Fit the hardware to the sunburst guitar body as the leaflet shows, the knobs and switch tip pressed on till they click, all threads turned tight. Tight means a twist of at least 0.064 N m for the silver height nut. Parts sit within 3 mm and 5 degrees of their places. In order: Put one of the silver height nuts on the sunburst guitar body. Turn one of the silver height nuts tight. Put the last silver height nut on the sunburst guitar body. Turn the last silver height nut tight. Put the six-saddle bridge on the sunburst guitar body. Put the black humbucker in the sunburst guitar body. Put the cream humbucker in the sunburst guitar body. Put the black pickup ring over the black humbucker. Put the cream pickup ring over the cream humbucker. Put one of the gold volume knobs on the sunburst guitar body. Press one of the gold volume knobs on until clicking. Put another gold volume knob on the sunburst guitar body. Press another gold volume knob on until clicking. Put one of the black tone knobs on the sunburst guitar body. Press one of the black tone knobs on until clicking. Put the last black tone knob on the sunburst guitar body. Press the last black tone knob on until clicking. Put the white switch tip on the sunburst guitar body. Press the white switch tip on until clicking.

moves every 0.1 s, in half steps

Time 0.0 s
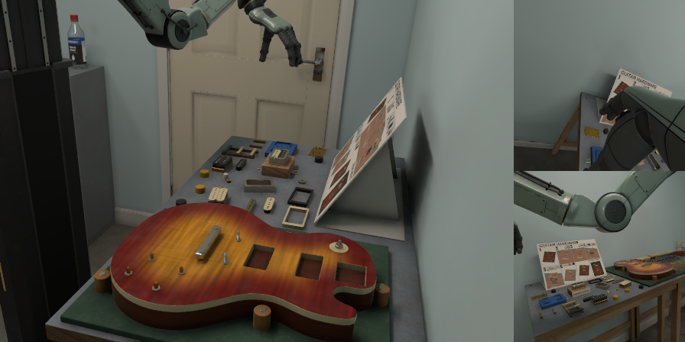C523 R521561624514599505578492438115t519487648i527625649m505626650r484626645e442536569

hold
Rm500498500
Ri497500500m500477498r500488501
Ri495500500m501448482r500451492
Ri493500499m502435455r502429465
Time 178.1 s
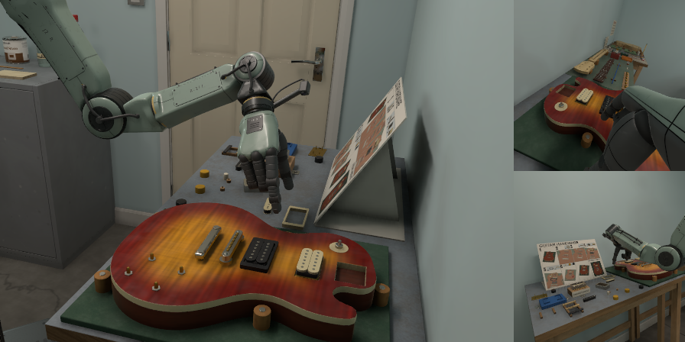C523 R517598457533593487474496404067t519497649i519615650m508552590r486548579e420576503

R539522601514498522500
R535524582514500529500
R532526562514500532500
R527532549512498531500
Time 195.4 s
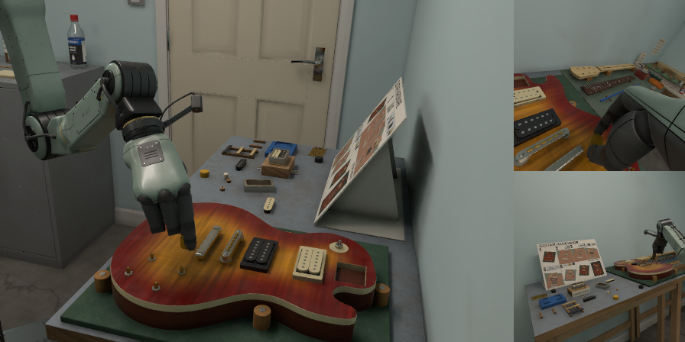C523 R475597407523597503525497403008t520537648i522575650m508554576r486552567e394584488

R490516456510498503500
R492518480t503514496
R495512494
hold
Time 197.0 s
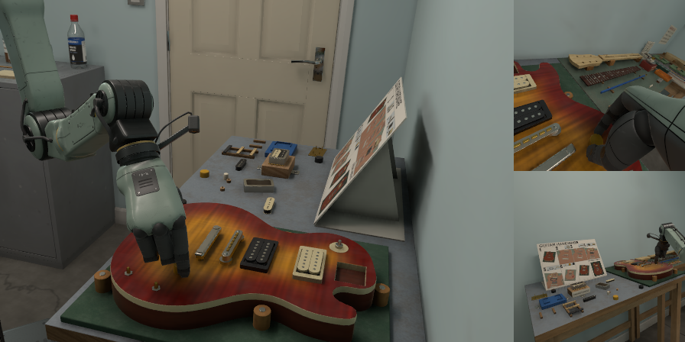C523 R474605403520598509526504404008t521537648i522575650m508554576r486552567e395583483

hold
hold
Rt501510497i501490497
Rt500503499i500497499
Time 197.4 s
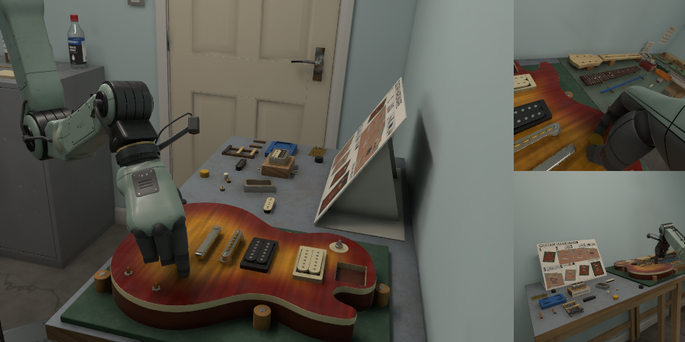C523 R474605403520598509526503404009t521537648i522575650m508554576r486552567e395583483

Rt500499500i500501500
hold
Ri500501500
Rt500499500i500501500
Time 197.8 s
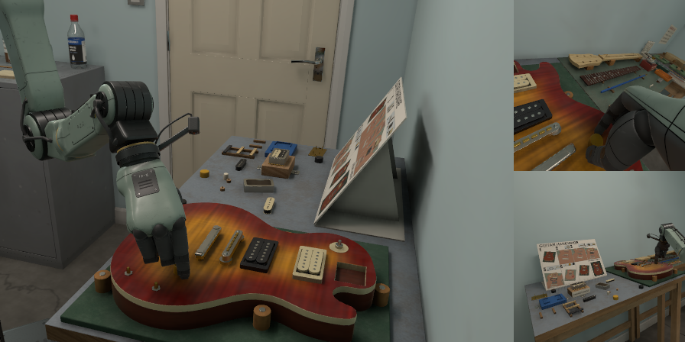C523 R474605403520598509526503404011t521535649i521577650m508554576r486552567e395583483

Rt500497500i500503500
hold
Rm500500501r500500501
Ri499501500m500499506r500498505
R500498500t499500500m500498509r500499506
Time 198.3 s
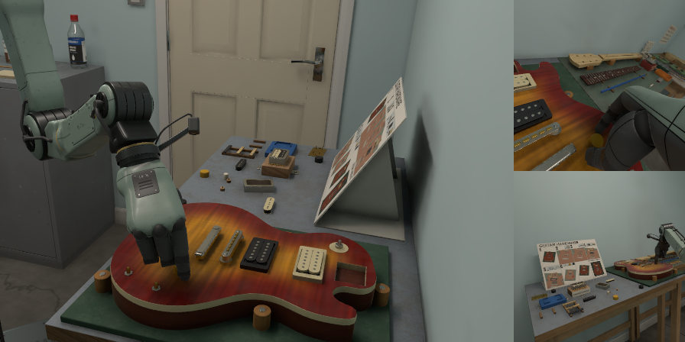C523 R474605403520598509526504404015t521532649i521579650m508554577r486552569e395583483

R502490501499500504500m500498509r500499506
R502484501498500506500t499502500i500498500m499500509r500498509
R502480501496500509500t499505500i500495500
R503480500494500513500
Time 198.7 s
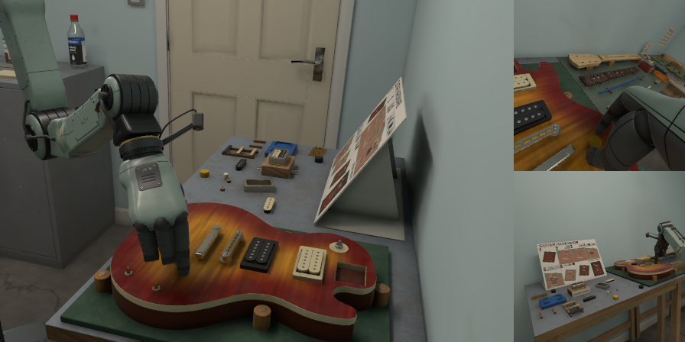C523 R474603403516598507526503403012t520534649i521578650m508552589r486549579e397582482

R504486501492500514500t500504500i500495500
R503496502494500515500t500504500i500495500
R503500502494500515500t500504500i501495500
R503498502494500513500t500504500i501494500
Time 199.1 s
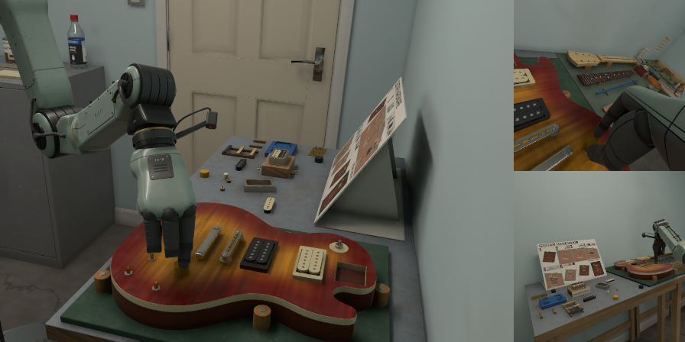C523 R474601403506600503526501403005t519539649i521573650m508553590r486549580e401581482

R502500501496500509500t500504500i501494500
R500502500498500506500t500504500i500495500
R500504500t500504500i501494500
R500508500t500504500
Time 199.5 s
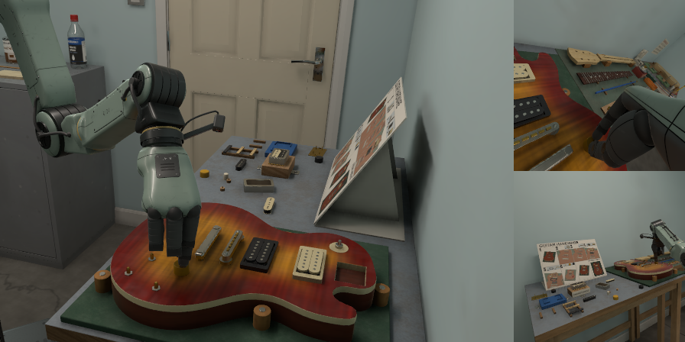C523 R474601403499600500525500403000t520544649i522566651m508553590r486549580e403580482

R500512500t500504500
R500514500t500504500
R499520502i500498500
R499526502t500504498i500494498m500500499r500500499
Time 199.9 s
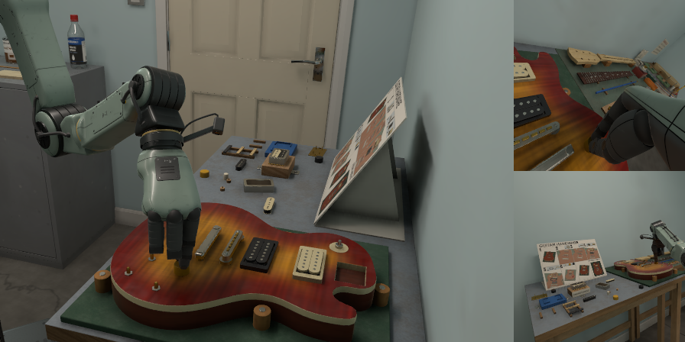C523 R474602403500600500526500403000t519546649i523563651m507553590r486549580e402580482

R499532502t501507497i501490497m500500496r500500496
R500534500t501510496i502488496
R499534502m501500496r500500496
Rm501500496r500500497
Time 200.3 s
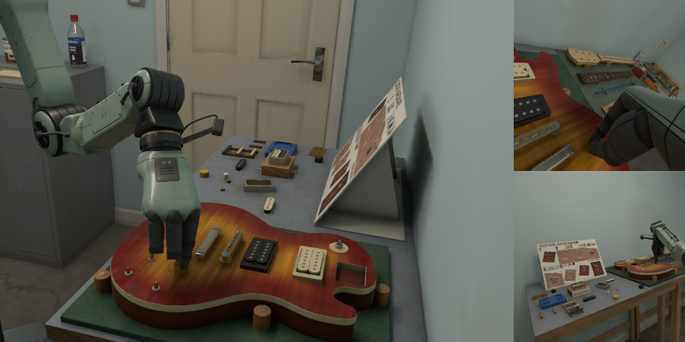C523 R474603403501600499525499403000t519545648i522562650m508553586r486549576e402580482

Rr500500497
Rm500500496r500500497
R500530503i502489496
R500510503t501506498i501495498m500500501r500500501
